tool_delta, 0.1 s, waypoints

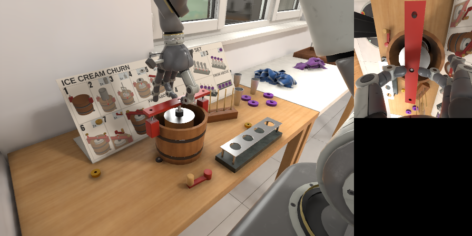R 5 301 601, 8 99 -10, -63 12 77, 26, tips 0 -27 158, 30 95 176, 0 22 159, -30 95 176. Camera 503, 0 52 85, 100 1 0

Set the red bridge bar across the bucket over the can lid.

R500500510500499500485t500517490i500500500m500476485r500500500
